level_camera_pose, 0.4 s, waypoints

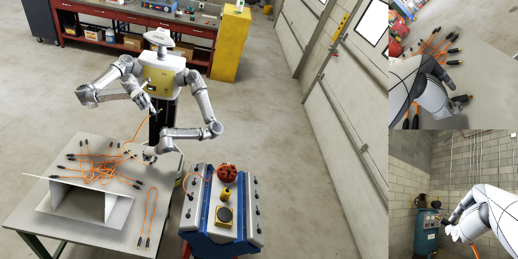R -91 649 816, 68 50 -54, -6 -69 -72, 0, tips 17 40 132, 18 61 133, 7 49 68, -11 46 60. L -115 1148 947, 4 100 4, 97 -3 -24, 15, tips 15 -28 134, 16 -73 136, 7 -47 80, -11 -44 71. Base. Camera 1200, 10 66 74, 99 -14 0
R477662454568550446494431428000t500500500i500500500m500500500r500500500 L471787487504600504597497476015t500500500i500500500m500500500r500500500 B500500500

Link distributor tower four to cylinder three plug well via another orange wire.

Rt491528486i506472484m500499501 L471792486504600504597497476015t500501501i500500499m500500499
